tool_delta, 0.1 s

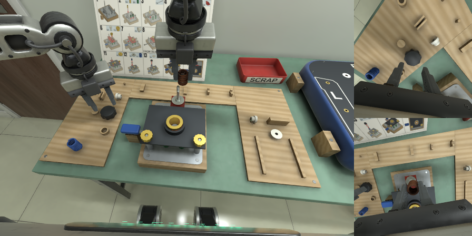R 16 260 317, 0 99 15, 100 0 -2, 25. L -223 363 308, 0 100 -1, 89 0 46, 44. Base. Head 2 55. Camera 432, 0 82 57, 100 0 0

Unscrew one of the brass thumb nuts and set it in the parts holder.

R522541500500500500475 L467514479500500537500 B500500500 E501500
